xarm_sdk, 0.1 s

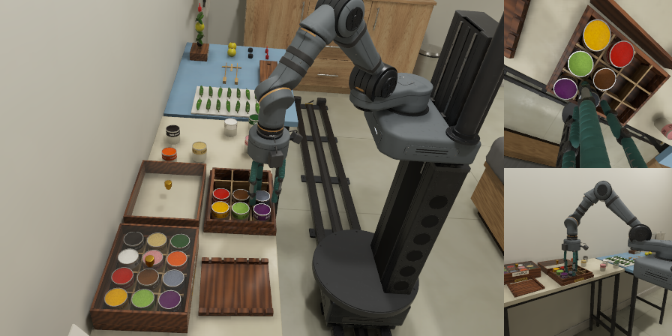R 488 304 60, 1 -1 -100, 97 -25 1, 55. Base. Camera 560 1183 802, -4 -80 -60, -100 -1 7
arm.set_servo_cartesian([488.2, 304.4, 60.4, 179.5, 0.5, 75.7])
arm.set_gripper_position(362)
base.move(0.0, 0.0, 0.0)

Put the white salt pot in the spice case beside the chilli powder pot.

arm.set_servo_cartesian([493.2, 284.4, 85.4, 179.5, 0.5, 75.7])
